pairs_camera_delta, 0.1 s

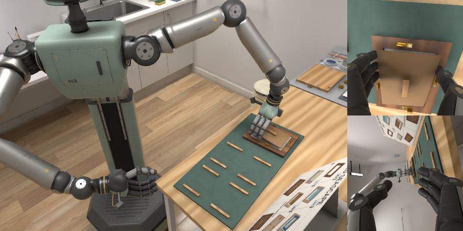R -77 224 945, 98 -9 19, -5 77 63, 49, tips 0 -34 145, 23 33 147, 0 33 147, -23 33 147. L 412 58 1246, -10 77 63, 67 -41 62, 105, tips 0 66 145, 23 -57 146, 0 -57 147, -23 -57 147. Base. Camera 904, -6 -77 -63

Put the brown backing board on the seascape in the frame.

R: position x=+0 y=+0 z=+0 grip=+1 thumb thumb_x=+0 thumb_y=+0 thumb_z=+0 index index_x=+0 index_y=+0 index_z=+0 middle middle_x=+0 middle_y=+0 middle_z=+0 ring ring_x=+0 ring_y=+0 ring_z=+0 | L: position x=+3 y=+0 z=+3 rotation rx=+0.1 ry=+0.1 rz=-0.2 grip=-14 thumb thumb_x=+0 thumb_y=-12 thumb_z=+2 index index_x=+0 index_y=+7 index_z=+1 middle middle_x=+0 middle_y=+7 middle_z=+1 ring ring_x=+0 ring_y=+6 ring_z=+1 | base forward=+0 left=+0 turn_left=+0.0
